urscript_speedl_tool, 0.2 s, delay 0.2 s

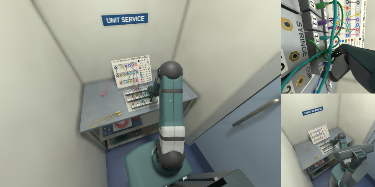R 134 697 684, 45 78 42, -62 -7 78, 12, tips 18 27 107, 17 67 108, 6 43 75. Base. Head -19 47. Camera 740, 0 73 68, 100 0 0

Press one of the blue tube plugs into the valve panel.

speedl(in_tool([-0.003, -0.003, -0.068, -0.03, -0.01, -0.03]), a=5)
rq_move(223)
set_thumb([0.000, 0.000, 0.000])
set_index([0.000, 0.000, 0.000])
set_middle([0.000, 0.000, 0.000])
set_base([0.000, 0.000, 0.00])
set_head([0.00, 0.00])
